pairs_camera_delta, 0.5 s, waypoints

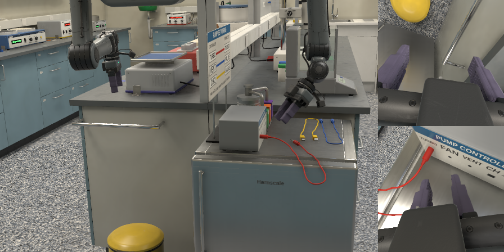R 330 -30 1782, -62 78 -4, -36 -24 90, 32. L -316 -172 2197, 11 94 33, 6 -34 94, 94. Base. Camera 562, -3 -96 -27

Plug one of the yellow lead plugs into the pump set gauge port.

R: position x=+61 y=-1 z=+72 rotation rx=-2.1 ry=-38.5 rz=-10.6 | L: position x=+0 y=-1 z=+0 | base forward=+0 left=+0 turn_left=+0.0
